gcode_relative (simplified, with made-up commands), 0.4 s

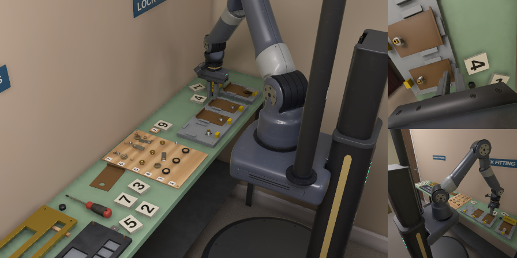R 415 -252 43, -1 1 -100, 100 -3 -1, 13. Base. Camera -260 1253 1008, 37 -74 -57, -89 -46 2

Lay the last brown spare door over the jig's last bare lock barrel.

G91 G1 X8.6 Y52.4 Z23.5 A-0.4 B-0.1 C-16.3 S55.9
